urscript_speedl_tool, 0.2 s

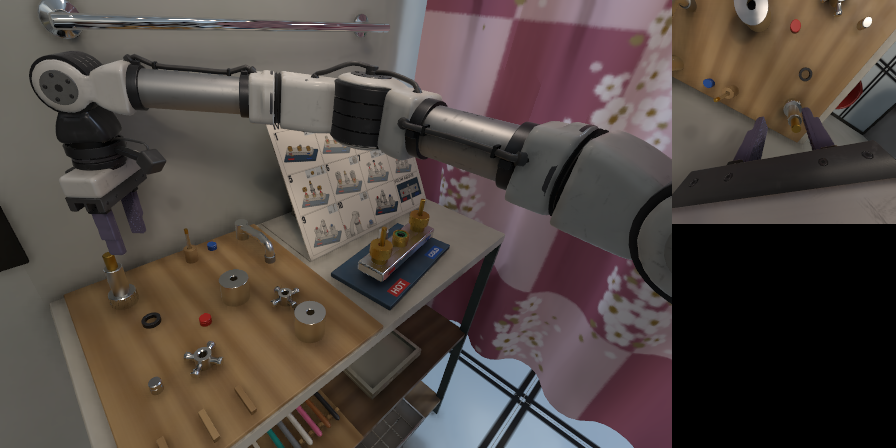R -309 314 442, 3 100 -1, -3 -1 -100, 49. Base. Camera 451, 3 53 85, 100 -5 0

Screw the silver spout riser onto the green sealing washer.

speedl(in_tool([-0.103, 0.043, 0.034, 0.03, 0.03, -0.11]), a=5)
rq_move(141)
set_base([0.000, 0.000, 0.00])
